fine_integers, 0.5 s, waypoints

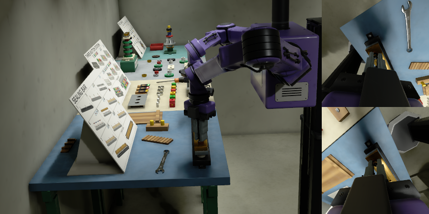R 345 -217 92, 0 0 -100, -92 39 0, 12. L 352 212 92, 0 0 -100, 79 -61 0, 12. Base. Camera 400 1592 655, 5 -95 -31, -100 -3 -6
34500,-21709,9154,17381,-26154,-7,1207,35161,21225,9228,28194,13790,-17,1207,0,0,0

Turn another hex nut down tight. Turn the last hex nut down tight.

34469,-21718,9166,2971,-31267,-33,806,35181,21246,9272,31387,-1115,-44,807,41,-1,-8
